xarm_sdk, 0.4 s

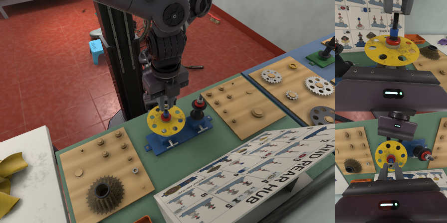R 425 -40 204, 0 0 -100, 0 100 0, 19. L 423 -38 99, 94 -25 -21, -26 -97 0, 24. Base. Camera 746 -216 653, -53 30 -80, 49 87 0
right.set_servo_cartesian([424.7, -39.9, 204.4, 179.9, 0.0, 180.0])
right.set_gripper_position(143)
left.set_servo_cartesian([422.5, -38.5, 98.8, 179.6, -77.8, -14.6])
left.set_gripper_position(182)
base.move(0.0, 0.0, 0.0)

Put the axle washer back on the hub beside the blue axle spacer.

right.set_servo_cartesian([424.4, -40.2, 200.1, 180.0, 0.1, 180.0])
right.set_gripper_position(0)
left.set_servo_cartesian([422.2, -37.6, 99.1, 179.5, -77.9, -14.4])
left.set_gripper_position(2)
base.move(-0.2, 0.2, 0.0)
